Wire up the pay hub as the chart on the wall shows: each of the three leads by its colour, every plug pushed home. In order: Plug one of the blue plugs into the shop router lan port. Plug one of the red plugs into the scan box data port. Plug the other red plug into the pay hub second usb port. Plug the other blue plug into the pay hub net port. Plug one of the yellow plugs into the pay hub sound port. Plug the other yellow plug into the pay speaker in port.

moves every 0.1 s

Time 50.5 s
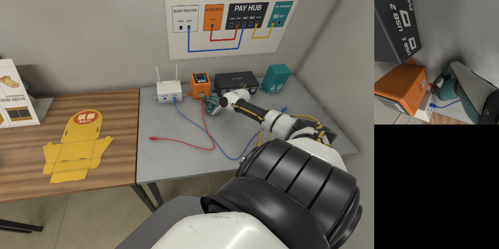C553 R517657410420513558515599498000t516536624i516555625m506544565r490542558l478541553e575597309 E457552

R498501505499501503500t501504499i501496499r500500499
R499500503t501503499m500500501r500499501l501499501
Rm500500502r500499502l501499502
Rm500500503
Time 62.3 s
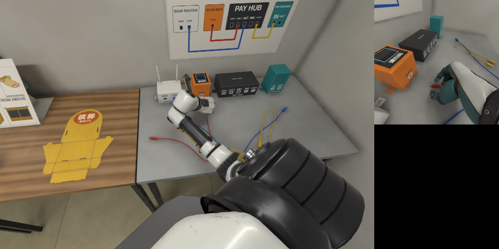C553 R515652395493585552599500513014t515526624i515568625m506544574r490540566l479539559e532627298 E457552

R491483490
R494489493
R497494496
hold
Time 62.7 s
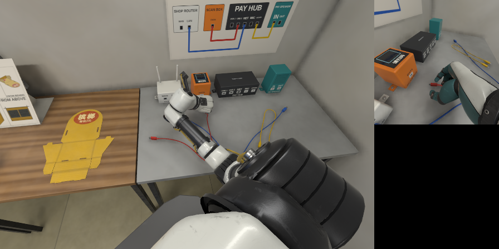C553 R513648393493585552599500513014t515526624i515568625m506544574r490540566l479539559e530627297 E457552

R499498499
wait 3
R501500500500497500500
R504503500500493500500
R507506502500488499500
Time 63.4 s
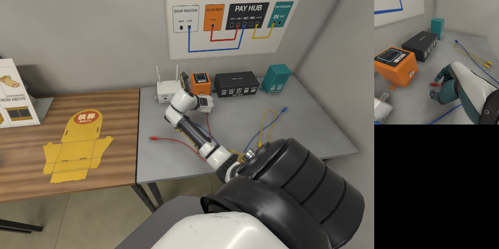C553 R513649393491585551598500518014t515526624i515568625m506544574r490540566l479539559e533627297 E457552

R510508503501484499500
R511510503501482499500
R511510503501481499500
R511511503500481499500
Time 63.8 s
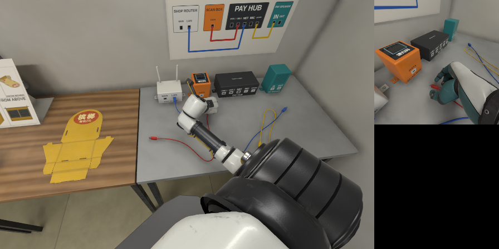C553 R517654395480585548591498541014t515526624i515568625m506544574r490540566l479539559e547625294 E457552

R510510503500482499500
R508510503501485500500
R506510502501488500500
R503511501500493500500
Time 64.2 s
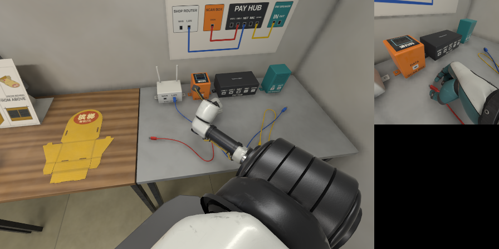C553 R520659396470585543580497560014t515526624i515568625m506544574r490540566l479539559e559621293 E457552

R501512500
R499509500
R499505499
hold
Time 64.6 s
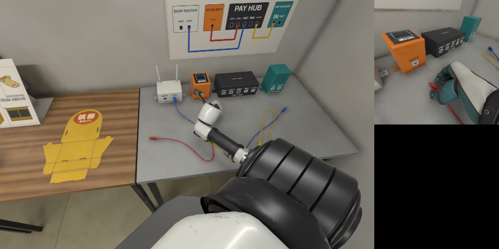C553 R520663396469585542578498562014t515526624i515568625m506544574r490540566l479539559e559621292 E457552

hold
hold
Rt500503500i500496500
hold
hold
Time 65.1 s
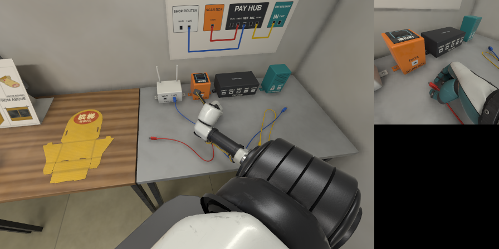C553 R521663396469585542579498562010t516529624i516564625m506544574r490540566l479539559e559621292 E457552

Rt499503500i500496500
Ri500496500
Rt499503500i500496500
Rt499503500i500496500
Rt499503500i500496500
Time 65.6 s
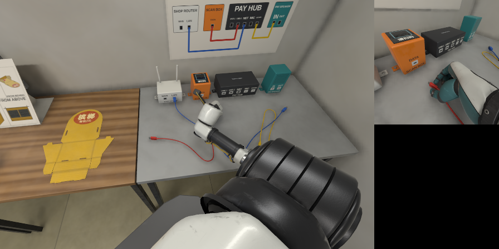C553 R521663396469585542579498562006t516531624i516560625m506544574r490540566l479539559e559621292 E457552

Rt499503500i500496500
Rt499504500i500495500
Ri501495500
Rt500504500i501495500
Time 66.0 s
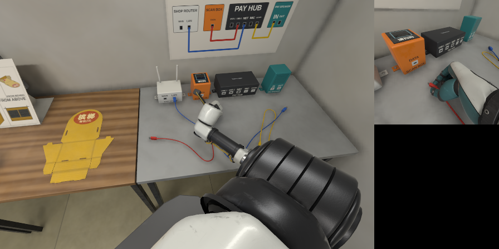C553 R520663396469585542579498562001t515534624i516556626m506544574r490540566l479539559e559621292 E457552

Rt500502499i501497499
Rt500507498i501494497m500500498r500500498l500500499
Rt500509497i501492496m500500497r500500497l501500497
Rt500506498i500496498
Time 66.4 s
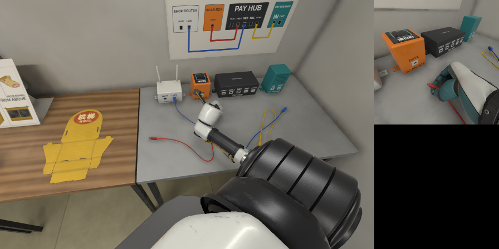C553 R521663396469585542579498562000t516535624i517554625m506544572r490540564l479539558e559621292 E457552

R498499499t500505499i500497500m500500497r500500497
Rm500500497l500500498
Rt500504499i501496499m500500497r500501498l500501498
Rt500503499i501494498
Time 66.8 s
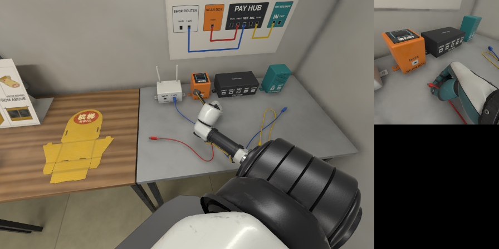C553 R520663396469585542579498562000t515536624i516555626m506544569r490540562l479539556e559621291 E457552

R498499499
hold
hold
hold
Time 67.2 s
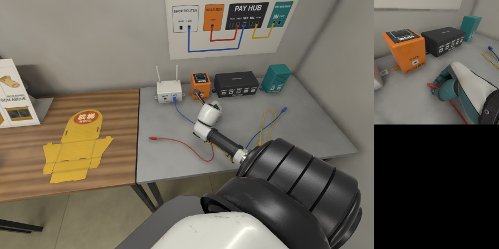C553 R520663396469585542579498562000t515535624i516555626m506544568r490541561l479540555e558621291 E457552

R499497500
R499494500
R499488500
R500482500
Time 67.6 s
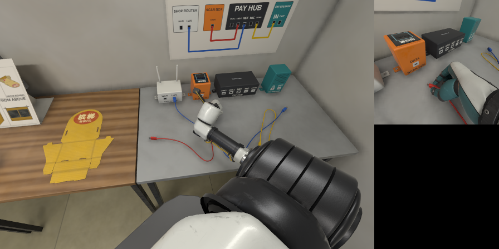C553 R520660396469585542579497562000t515535624i516554626m506544568r490541561l479540555e559621292 E457552

R500477500499502504500
R500476502497505508500
R500480503494508513500
R500485505492511518500
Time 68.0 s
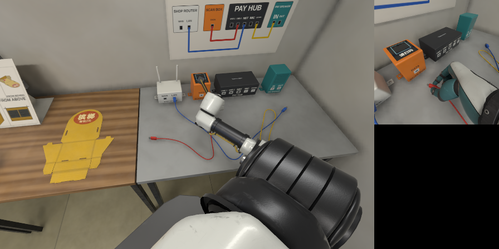C553 R520652397461583541583512555000t515535624i516554626m506544568r490541561l479540555e565615297 E457552

R500490506491513520500
R500494506490515521500t502505499r500501499
R500497506489516521500t502506499i501494498m500500499
R500499505489516520500t502507498m500500498r500501498l500500499
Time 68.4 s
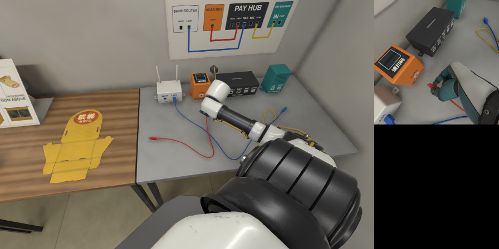C553 R520650399446574540584544532000t515535624i516554626m506544568r490541560l479540555e570606304 E457552

R499501505489515518500i501493497m500500497r499501498l500501498
R499503504490514515500r499501498
R499503503493510511500t501505499i501494498
R500502502495507507500t501504499i500497499
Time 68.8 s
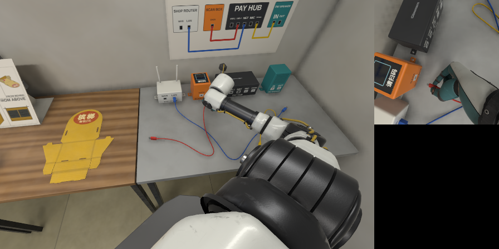C553 R519652401439567542577562512000t515535624i516554625m506544565r490542558l478541553e571601308 E457552

Rm500500501r500499501l500499501
R500499500499501501500m500500502
Rr500499502
R499499499
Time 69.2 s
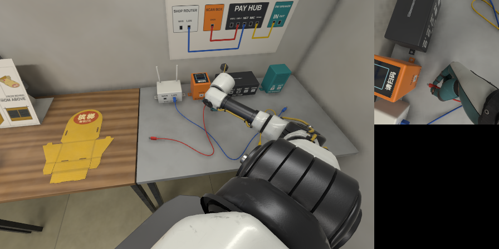C553 R519652401439567542576564509000t515535624i516555625m506544567r490541560l478540554e571601309 E457552

R499499499500500500500
hold
hold
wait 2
R499499500500502504500
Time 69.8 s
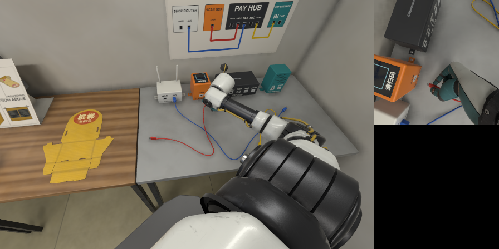C553 R519652401438567542576565509000t515535624i516555625m506544567r490541560l478540554e571601309 E457552

R499501502499503509500
R500503504499505515500
R500504506498506520500
R499505506498507522500
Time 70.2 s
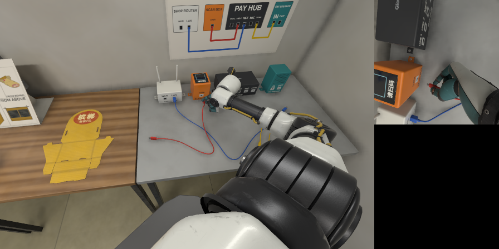C553 R519654404428552546559580502000t515535624i516555625m506544567r490541560l478540554e575596310 E457552

R499505506498508523500i501495498m500500501l501500501
R499506506498508523500t502505499i501494498m501500500r500501499l501500500
R498505506499508523500t502506498i501493498m500500499
R498505506499507522500t502507498i501493498m500500498r500501498l500501498
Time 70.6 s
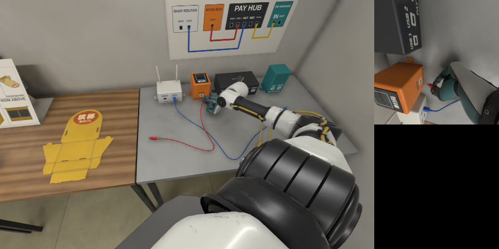C553 R518656407420528554530595495000t516535624i516554625m507544567r490542560l479540554e577593310 E457552

R498505506499507521500t501508497i501492497m500500497r500501498
R498504508499506516500t501508498r500501497l500501498
R497504508499504511500t501505499i501495498m500501498
R497502507t501504499i500497499m500500501r500499500l500500501
